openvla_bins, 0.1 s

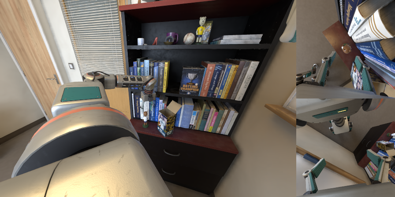R 232 -48 77, 0 90 44, -48 -39 78, 144. L -13 97 836, -9 81 58, 89 -20 42, 74. Camera 1404, 0 -90 -44

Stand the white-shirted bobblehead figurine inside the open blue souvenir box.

128 128 128 128 128 128 255 127 128 130 127 128 128 126
